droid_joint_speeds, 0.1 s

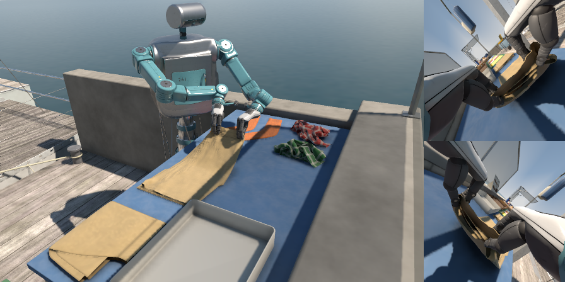R joints 74 -5 -95 82 15 -115 113, 519 8 133, 33 -22 -92, 77 -50 40, 2, tips 16 32 125, 21 50 125, 4 50 127. L joints 48 17 -26 73 71 -60 -46, 612 83 133, 20 -34 -92, -46 79 -39, 0, tips 17 -35 125, 22 -51 126, 3 -47 124. Torso joints 324. Base. Camera 1732 -482 752, -83 31 -46, 37 93 -3

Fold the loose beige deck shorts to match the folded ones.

[0.56, 0.01, -0.48, 0.20, 0.55, -0.03, 0.39, 1.00, 0.000, 0.000, 0.000, 0.000, 0.000, 0.000, 0.000, 0.000, 0.000, 0.07, -0.06, 0.09, 0.03, 0.11, 0.04, -0.01, 1.00, 0.000, 0.000, 0.000, 0.000, 0.000, 0.000, 0.000, 0.000, 0.000, 0.006, 0.000, 0.000, 0.00]
